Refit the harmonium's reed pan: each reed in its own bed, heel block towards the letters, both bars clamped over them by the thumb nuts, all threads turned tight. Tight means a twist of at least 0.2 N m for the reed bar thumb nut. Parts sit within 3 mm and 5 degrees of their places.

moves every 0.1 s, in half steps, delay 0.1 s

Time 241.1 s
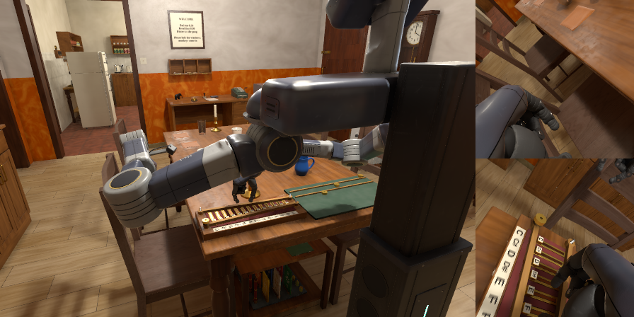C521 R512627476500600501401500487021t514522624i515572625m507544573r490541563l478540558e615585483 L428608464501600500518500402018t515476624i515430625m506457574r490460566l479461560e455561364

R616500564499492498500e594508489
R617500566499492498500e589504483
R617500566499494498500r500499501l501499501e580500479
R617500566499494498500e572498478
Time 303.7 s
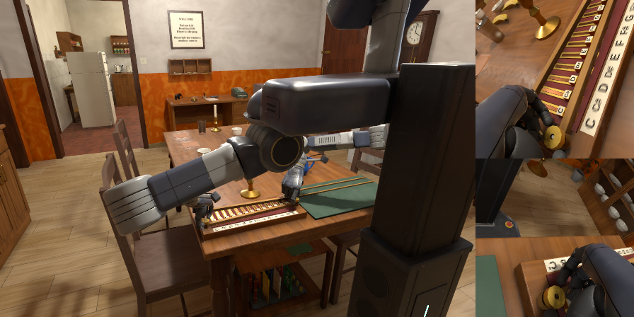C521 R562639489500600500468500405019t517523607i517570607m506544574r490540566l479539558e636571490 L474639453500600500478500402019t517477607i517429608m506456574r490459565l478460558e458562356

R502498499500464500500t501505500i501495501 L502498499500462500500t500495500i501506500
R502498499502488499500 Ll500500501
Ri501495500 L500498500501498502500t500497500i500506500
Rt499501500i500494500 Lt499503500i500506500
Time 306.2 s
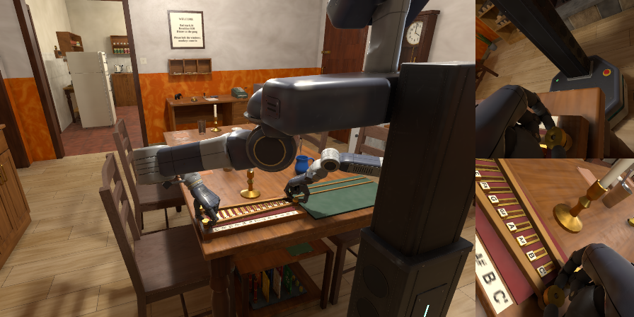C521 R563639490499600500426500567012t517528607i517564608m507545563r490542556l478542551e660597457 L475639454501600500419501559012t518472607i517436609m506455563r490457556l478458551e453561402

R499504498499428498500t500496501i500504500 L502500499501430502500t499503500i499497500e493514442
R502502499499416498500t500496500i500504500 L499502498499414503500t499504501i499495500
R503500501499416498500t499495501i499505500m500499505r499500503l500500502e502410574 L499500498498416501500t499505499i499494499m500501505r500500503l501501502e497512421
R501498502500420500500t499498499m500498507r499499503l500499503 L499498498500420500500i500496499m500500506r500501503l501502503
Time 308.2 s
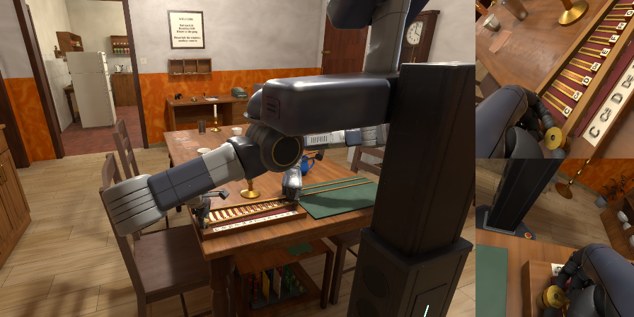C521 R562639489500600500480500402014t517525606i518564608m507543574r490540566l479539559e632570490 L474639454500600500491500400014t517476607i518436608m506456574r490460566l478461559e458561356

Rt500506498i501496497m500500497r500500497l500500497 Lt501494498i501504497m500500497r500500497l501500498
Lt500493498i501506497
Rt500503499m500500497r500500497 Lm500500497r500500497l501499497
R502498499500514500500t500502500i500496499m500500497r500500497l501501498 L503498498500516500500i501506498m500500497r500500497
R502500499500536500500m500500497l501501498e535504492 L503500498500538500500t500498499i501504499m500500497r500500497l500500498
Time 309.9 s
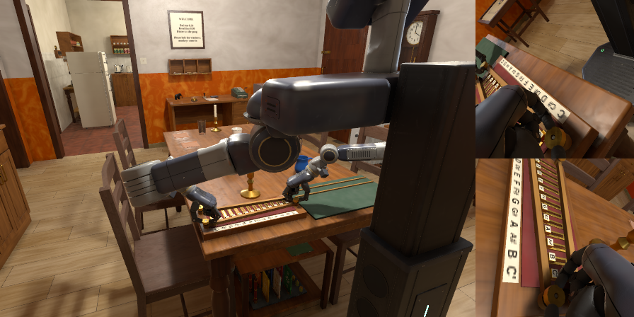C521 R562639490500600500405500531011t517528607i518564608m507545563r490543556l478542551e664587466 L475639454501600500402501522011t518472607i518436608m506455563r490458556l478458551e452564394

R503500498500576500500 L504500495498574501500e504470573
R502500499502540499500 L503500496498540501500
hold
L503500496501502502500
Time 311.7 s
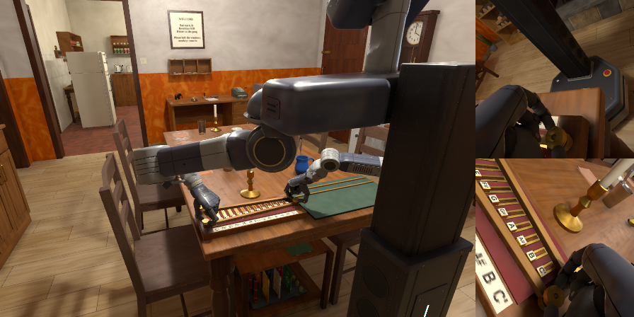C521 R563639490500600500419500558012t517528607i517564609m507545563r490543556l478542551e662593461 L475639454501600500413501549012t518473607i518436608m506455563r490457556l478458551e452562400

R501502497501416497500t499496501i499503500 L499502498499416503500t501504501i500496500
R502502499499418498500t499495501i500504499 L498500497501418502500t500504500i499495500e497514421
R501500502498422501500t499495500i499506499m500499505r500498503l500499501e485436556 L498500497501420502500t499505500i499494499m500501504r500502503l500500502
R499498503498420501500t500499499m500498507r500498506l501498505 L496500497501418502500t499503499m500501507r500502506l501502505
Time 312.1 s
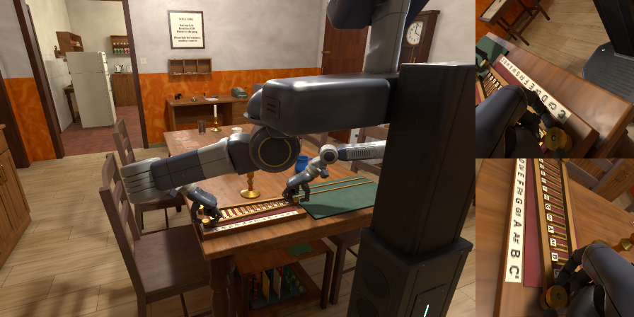C521 R562640490501600500400501500019t516522608i517569608m507544563r490542556l478541551e663575476 L475639454500600500401500490019t518477608i517431608m506456564r490458556l478458551e452564383

R500496500499418503500i500502500m500499509r500499505l500499504 L497498499500418500500t499500499i500498500m500502508r500502506l500501503e513508420
R499498498499416503500r500500503l500499503 L499498498500418500500m500500506r500500503l501502505
R499500498500416500500m500501504r500500502l500500502 L499498498501416502500m500500504r500500502l500501504e515492428
R500498496500414500500m500500503 L499500498503414501500t500499500r500500502
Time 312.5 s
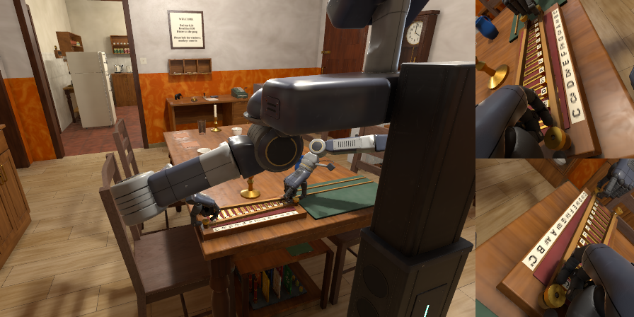C521 R562639490500600500415500447019t516523607i517571608m507543572r490541561l478540555e655574481 L474639454500600499421499438020t517478607i517429608m506457572r490460562l478460556e454565370

R501498497500418500500r500500502 L498498497502420499500m500500502r500500502e503460457
R501500497500432500500r500500502l500500502 L500498496500432500500r500500502l501500501
R502500499500442500500 L501498497500442500500r500500502e496466489
R502500499500446500500r500500502 L503498498502446499500e512514477
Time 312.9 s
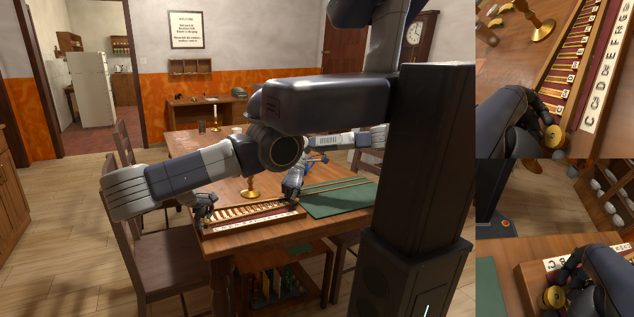C521 R562639489500600500463500407019t516523607i517571608m507543574r490541564l478540558e637572489 L474639453500600499472499404019t517477607i517429608m506457574r490460565l479461559e455556359

R503498496500454500500t501505500i500495500r500500502l501499502 L503498498500452500500t500495500i500505500
R503498496502474499500 L500498500501472502500r500500501
Ri501495500 Li501505500
Rt499498499i500495500 Lt500499500i501506500
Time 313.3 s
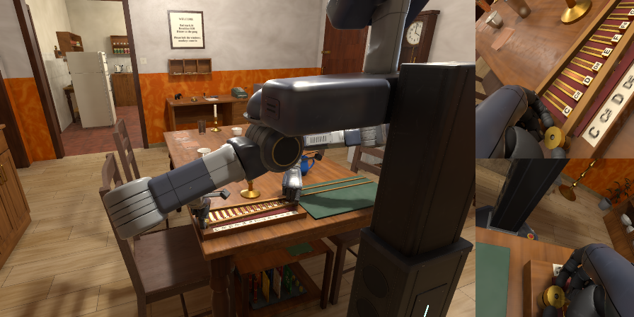C521 R562639489500600500484500401013t518526607i517566608m507543574r490541566l479539560e631570491 L474639453500600500495500400013t517473607i517434608m506457574r490460566l479461559e458562355

R502500499500500500500i501495500 Lt500503500
Ri500497500 Lt500503499
Rt500501499i501498498m500500499 Lt500498498i500502498m500500499r500500499
Rt500505499i501496498m500500497r500500497l500501498 Lt500495498i500504497m500500497r500500497l500500498
Rt500507498i501494496l501500497 Lt501494499i501505497
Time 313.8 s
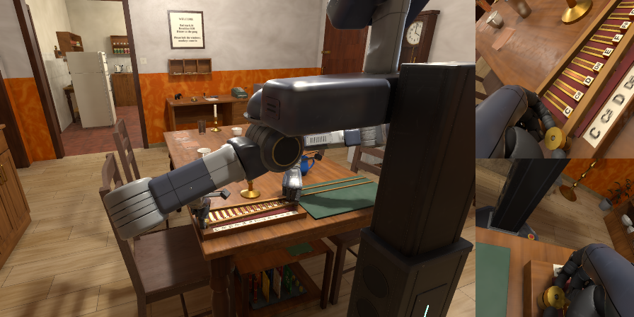C521 R562639489500600500484500401013t518525606i518563608m507543574r490541566l479539560e631570491 L474639454500600500494500400013t517475606i518437608m507457574r490460566l479461559e458562355

Rt500504499i501496498m500500497 Lt500497499i501503498m500500497r500500497l501500497
R502498499500506500500t500502500i500496499m500500497r500500497l501500497e504492503 L503498498500506500500t500497499i501505498m500500497r500500497
R502498499500526500500m500500497 L503498498500526500500m500500497l501499498
R502500499500544500500t500501499m500500497r499500497l500500498 L503498501500544500500m500500497r500500497l500500498
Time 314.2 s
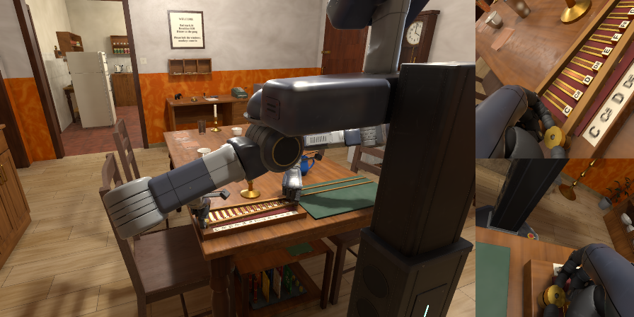C521 R562639489500600500479500402011t518528607i518564608m507543570r491540562l479539556e633570490 L474639453500600500490500401011t517472606i518436608m507457570r490460562l479461556e456557357

R502500499501550502500m500500497l500501498 L503498501500550500500i501506498m500500497l500500498e485480527
R503500501501552502500m500501498r499501498 L503498501500552500500t499497499i501507498m500500497r500500497l500500498e507542501
R503500501500566500500m500501498 L504498500500566500500t499496498i501507497m500500497l500499498e519584505
R503500501500586500500l500501499 L504500500500586500500i501508497m500500497r500499498l500499498
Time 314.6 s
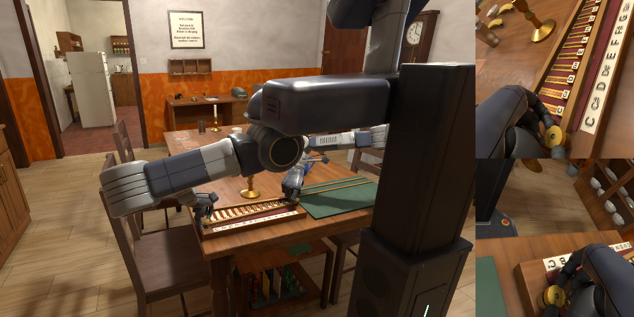C521 R562639489500600500442501418011t518528606i518564608m507544566r490541559l479540554e646573486 L474639454499600499452499412010t518472607i518436608m507457566r490460559l479460554e456563361

R503500501500592500500t500503499i501495498r500501499e575508463 L504500500502594499500m500499498r500499498l500499498
R503500501500588500500i501494498m500500498r500501498l500501499 L504498500500590500500t500495497m500499498
R504500500500584500500t500504498i501493497l500501498 L506500499500584500500m500499499r499499499l500499499
R504500500501580502500t500505498i501492497m500501498r500501498e541524459 L505500497500580500500e485490584
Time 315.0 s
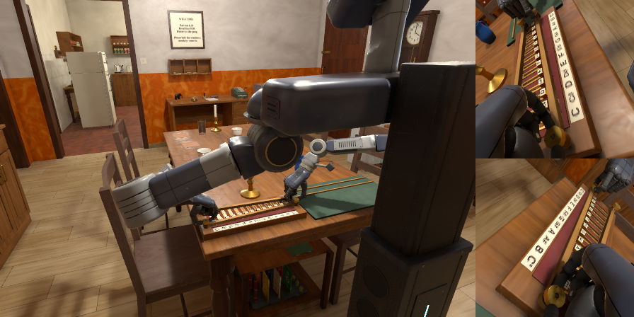C521 R562639490501600500404501473011t518528606i518564608m507544565r490542558l478541553e660573479 L474639454500600500407500463011t518472607i518436608m507456563r490459557l478459551e454567376

R503500498501578502500 L505500497500578500500
R503500498500578500500r500501499e514556451 L505500497498578501500r500498499
R503500498500582500500m500500499r500501499 L505500497499582503500
R502500499500588500500 L504500495501588502500e503476588
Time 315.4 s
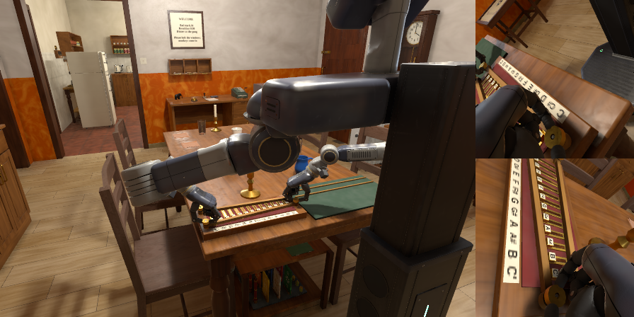C521 R563639490501600500405501533011t517529606i518564608m507545563r490543556l478542551e664586466 L475639454500600500403500523011t518472606i518436608m507455563r490458556l478458551e452564394

R503498501500572500500t501503498i501496498 L504498495500572500500t500497499i501505498e504472573
R503498501500536500500t500501500i500499500m500500501r500499500 L503498496498536501500t499500500i500501500r500501500
R500500500502492499500t500499500i500501500m500500501 L503500496499490503500t499501500i500498500
R499502498501446497500t499497501i499503500 L501500497499446503500t499503501i500497500e494506456
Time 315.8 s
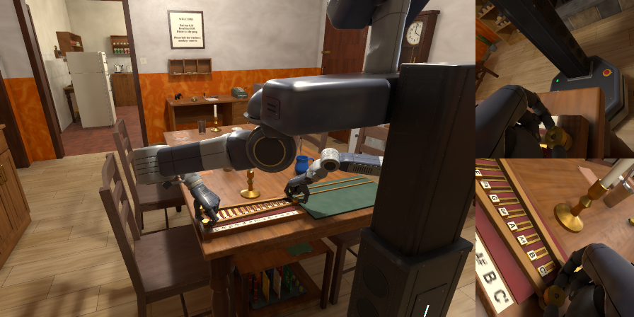C521 R563639490499600500425500567012t517528607i518564609m507545563r490543556l478542551e661595459 L475639454501600500419501559012t518473607i517436609m507455563r490457556l478458551e453561402

R501504497501418497500t499496499i499504499 L499500498501420502500t499504499i499496499
R503502501499416498500t499494499i499506499m500499502r500499502l500499501e512402578 L499502498500416500500t500505500i499494499m500501502r500501502l500501501e495514421
R501498502500422500500t500496499m500499505r500497503l501498503 L499500498500418500500t499503499m500501506r500501504l501502503
R499498503500422500500t501499500m500498507r500499506l501497504 L497498499501422502500t500501500r500503505l501502506
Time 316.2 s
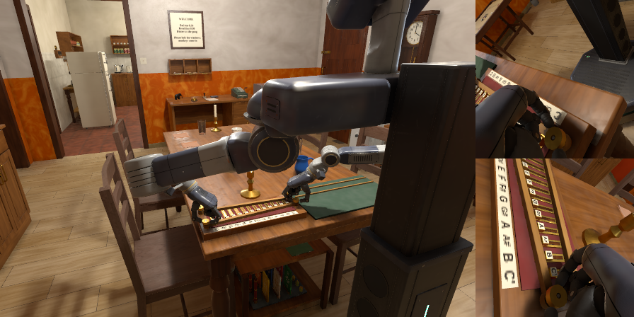C521 R562640490501600500401501516019t516523606i517569608m507544565r490541557l478541552e664576475 L475639454500600500400500505019t517477607i517431608m507456564r490459557l478459552e452564385

R500498500498420501500t500501500m500499507l501499505 L497498499501422502500t500499499m500500506r500501506l500500504e509506422
R499496498498418501500m500500505r500500503 L499498498500420500500m500500506l500500502
R499498498498416501500t500501500m500501503r500500502l500500503 L501500497500416500500i500501500r500499503l500500502e514496423
R498500497498410501500m500500502r500500502 L499500498503410501500r500500502
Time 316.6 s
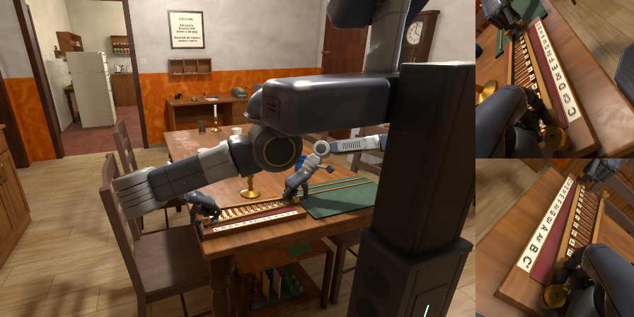C521 R562639490501600500410501456020t516523606i517571608m507543572r490540563l479540557e654573482 L474639454500600499416499446019t517477606i517429608m507457572r490460563l478460556e454564368

R501498497500410500500r500500502l500500502 L497498499503410501500r500500502e507466443
R501498497501424502500r500500502 L499498498500424500500r500500502l500500502e494444476
R501498497501440502500r500500502 L501498497500440500500
R503500498500446500500 L503498496500448500500e505492484
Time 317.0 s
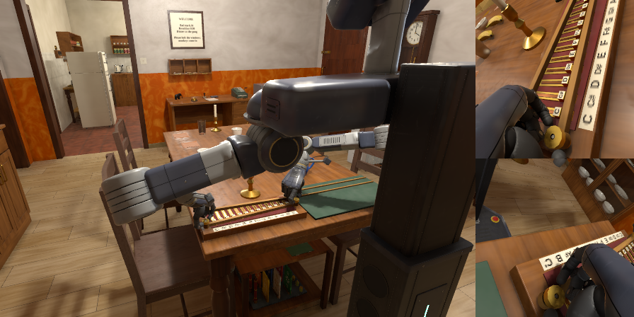C521 R562639489500600500453500412019t517523607i517571608m507543574r490540565l479539559e639571489 L474640454500600499463499407019t517477606i517430608m507457574r490460566l478460559e454554361

R502500499500450500500t500503500i500496500 L503498498502450499500t500497500i500503500l501501501
R501498497502470499500t501505500i501495500 L502496499503468501500t500495500i500505500
R502500499502490499500i501495500 L499498498501488502500
R502500499i501495500 L500498500i500505500
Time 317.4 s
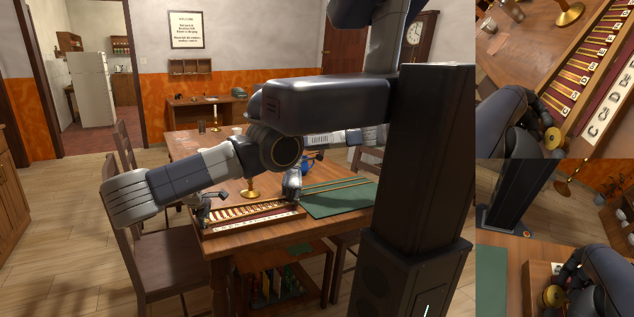C521 R562639489500600500481500402014t517526607i517567608m507543574r490540566l479539559e632570491 L474639453500600500491500400014t517474606i517433608m507457574r490460566l479461560e457559356

Rt499497500i500495500 Lt500503500i501505500
Ri500495500 Li501505500
Rt500500499i500498499 Lt500499499i500501499r500500499l500500499
Rt500504498i501496497m500500498r500500497l500500498 Lt500495499i500503498m500500498r500500497l500500498
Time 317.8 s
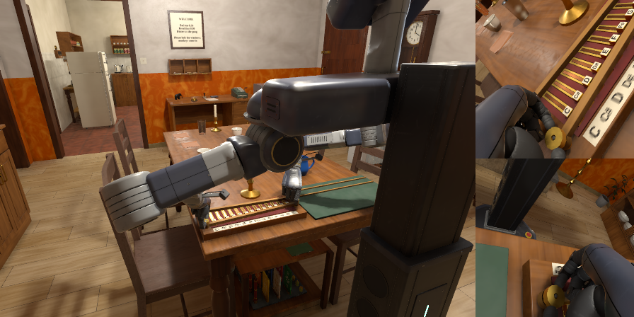C521 R562639489500600500481500402013t517525607i518563609m507543574r490540566l479539559e632570490 L474639454500600500491500400014t517476606i518437608m507457574r490460566l479461560e457559356

R503500501500502500500t500507497i501495496m500500497 L503500496500504500500t500494499m500500497l501500497
R503500501500520500500t500504499i501497498m500500497r500500497l501500497 L503500498499520498500t500498500i500502499m500500497r500500497
R503498501500538500500t500504499i501494498m500500497r500500497e536506491 L503500498499538498500m500500497r500500497l501500497
R502498499500546500500m500500497r500500497l501501498 L503500501501546502500m500500497r500500497e490492524
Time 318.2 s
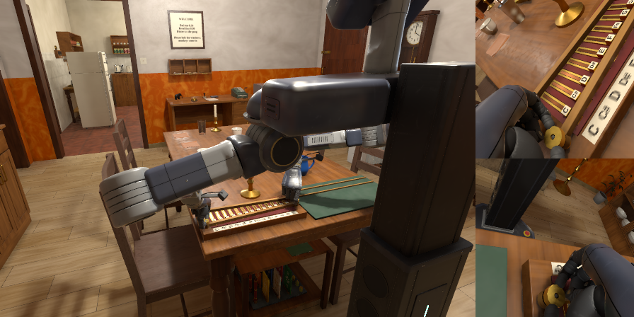C521 R562639489500600500470500404011t517528606i518564607m507543571r490540563l479539557e636571489 L474639453500600500481500402011t517473606i518436608m507457571r490460563l480461557e454552361

R502498499500548500500m500500497r500500497l501501498 L503498501501548502500m500500497r500500497l500500498e511550499
R502500499500560500500m500500497r500500497l500500498 L504498500500560500500t500499499i501504498m500500497l500499498e518578499
R503500501500580500500m500500497l500500498e572512469 L504500500500580500500t500498499m500500497r500499498
R503500501501592502500t501504498i501493497m500500497r500501497l500500498 L504500500500592500500t500500499i501503499l500499498
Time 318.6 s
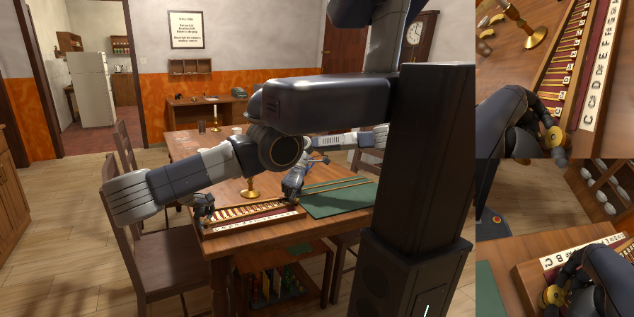C521 R562639490501600500432501426010t517528607i518564608m507543567r490540559l479540554e649573485 L474639454500600500441500419011t518473606i518436607m507456567r491460560l479461554e456564363

R503500501501590502500t501505498i501492497m500500497l500501498e568500467 L504498500500590500500t499499499m500499498
R504500500500584500500m500501498 L503498498500586500500t499498499i501504499m500499498r499499498l500499499
R503502498500580500500t500505497m500501498r499501499l500501499e540522461 L502498499500582500500t499497499i500504498l500499499
R503502498500578500500m500501499l500501499 L503500498500578500500t499496499i500505498m500499498l500499499
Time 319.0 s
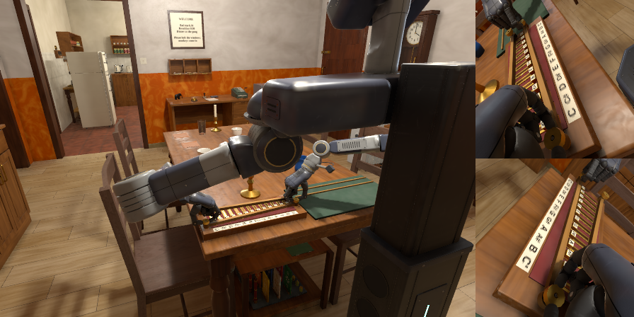C521 R562639490501600500401501485011t518528607i518564608m507544564r490541557l479541552e662575477 L475639454500600500403500475011t518473606i518436608m507456564r490459558l479460553e453566380

R503502498500576500500m500501499r499501499e516552455 L503500498501576502500t499496498i501506497r500499499l500499499e496486583
R503502496500578500500 L503500498499580503500r500499499l500499499
R503502498500584500500 L503500498499584503500e504482585
R502500499500580500500 L503500498501580502500r500499499
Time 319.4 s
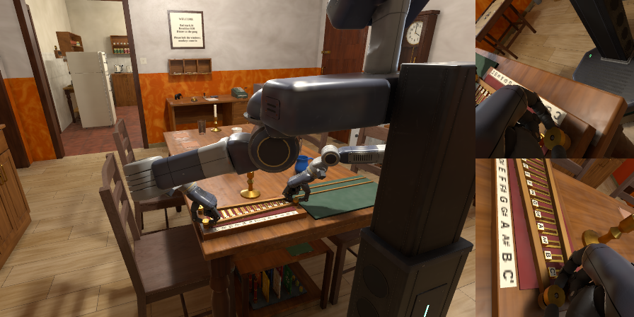C521 R563639490500600500410500544011t517528607i518564608m507545563r490542556l478542551e663589464 L475639454500600500406500535012t518472607i518436608m507455563r490458557l478458551e452562397

R502500499500550500500 L503500498500548500500
hold
L503500498499502503500
hold
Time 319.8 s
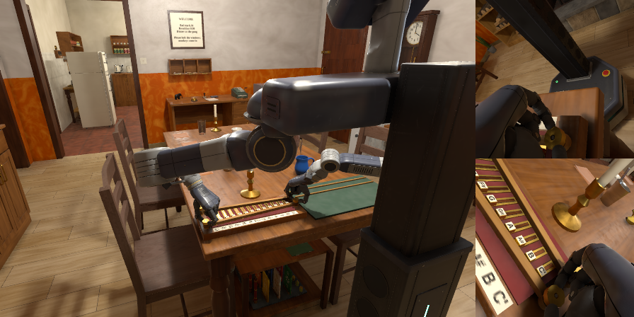C521 R563639490499600500427499569011t517528607i518564608m507545563r490542556l478542551e660596458 L475639453501600500420501560011t519472607i518436608m507455563r490457556l478458551e453562402

hold
Rt501504498i501494497r500501500 Lt498497498i500504498
R500500500499492498500t500501499i500498499r500501500 L502500499501492502500t499499500i500501500
R499502498501460497500t500499500i500501500r500499500 L502500499501460502500t500501500i500499500e494502469
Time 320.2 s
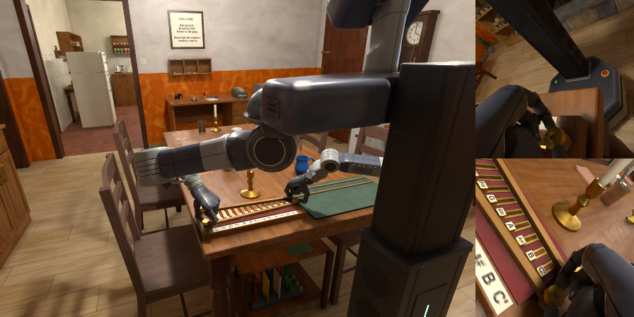C521 R563639490499600500426499567011t517528607i518564608m507545563r490543556l478542551e660596459 L475639453501600500419500559011t519472607i518436608m507455563r490457556l478458551e453562402

R499502498501426497500t500497500i500503500r500499500 L502500499499428503500t500503500i500498500
R502502499499416498500t499496500i499504500 L500500500498418501500t500504500i500496500
R501500502499420498500t499495500i499505499m500500501e499410572 L499500498500420500500t500505501i500495500m500500501e499514425
R501500502500424500500i499505500m500499505r500499502l500500503 L499500498501422502500t499504500i499495500m500501505r500502504l500500503
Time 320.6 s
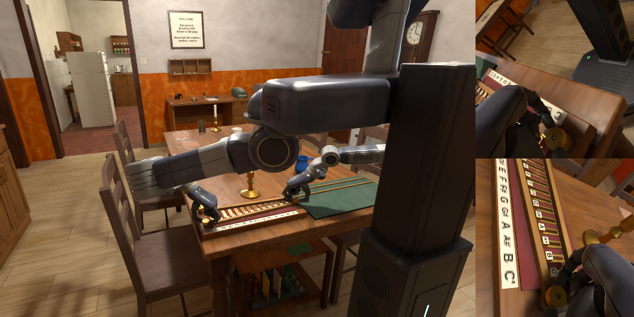C521 R562640490501600500401501515018t516524607i517568608m507545563r490542556l478542551e664577474 L475639454501600500400501506018t518476607i518432608m507455563r490457556l478458551e452565387

R500498500500424500500t500499500m500498507r500499506l500499504 L499500498501422502500t499501499i499497500m500501506r500501504l501502505e506508421
R500498500500420500500i500501500m500498508l501497504 L499500498501420502500t499499499m500500506r500500505l501503504
R499498498498416501500m500500506l501498505 L496498497500418500500m500500506r500501505l501502504e515502421
R498498497498412501500m500501504r500500502l500500503 L496498497502414499500m500501505r500501505l500500503
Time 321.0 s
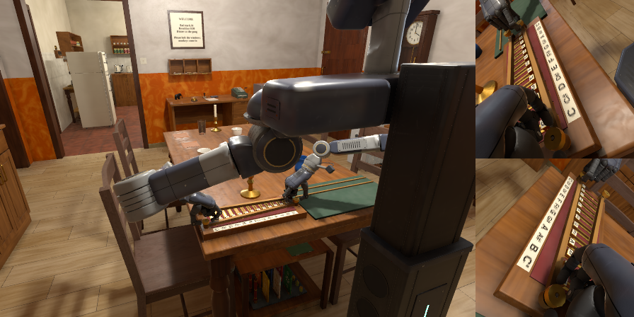C521 R562640490501600500411501455019t516523607i517571608m507543572r490540562l479539556e656572482 L474639454500600499415500447020t517477607i517429608m507455570r490459562l479461556e454566370

R500498496498408501500r500500502l500500503 L499500498501410502500r500502503l500500503e517486431
R501500497500414500500m499500502r500500502 L501500497501414502500m500501502r500500502
R502500499500428500500r500500502 L501498497500428500500
R501500497500438500500r500500502 L501498497502438499500r500500501l500500501e504486479
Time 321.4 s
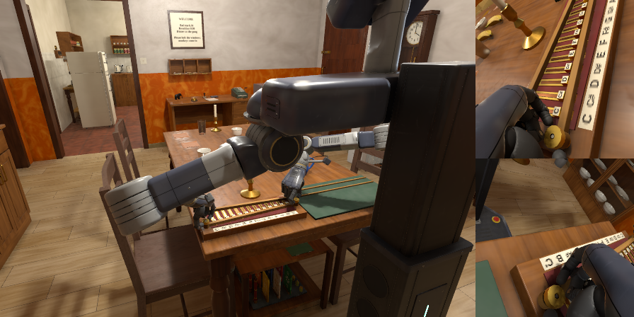C521 R562639489500600500455500411020t516523607i517571608m506544574r490540564l478539559e640571488 L474640454500600499464499407019t517477607i517429608m507457574r490460565l479461559e457561358

R501498497500442500500t500501500i500499500l501500501e440482520 L501498497500442500500t500499500i500501500e514514476
R502498499500458500500t501505500i501495500 L502496499500458500500t500495500i500505500
R502500499500482500500 L500496500503480501500
Ri500495500 L502498499i501505500
